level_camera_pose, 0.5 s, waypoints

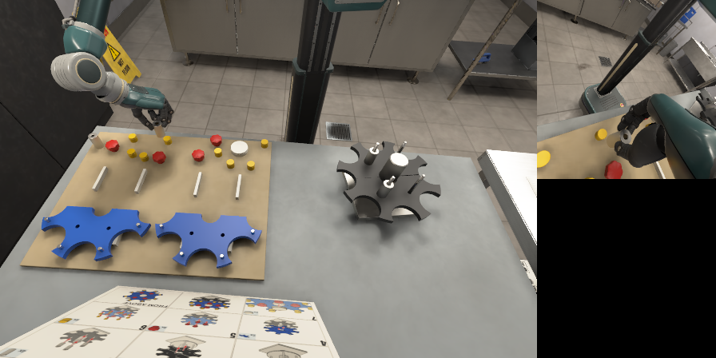R -287 505 549, 0 100 -1, 79 0 62, 15, tips 16 30 124, 24 59 125, 6 61 126, -10 40 60, -21 40 54. Base. Camera 611, 3 81 59, 100 -4 0
R428626387500600499579500562015t500500500i500500500m500500500r500500500l500500500 B500500500

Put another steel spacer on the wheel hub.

R467617376500600500574500568000t502520493i498491497m499490495r500501498l500501497
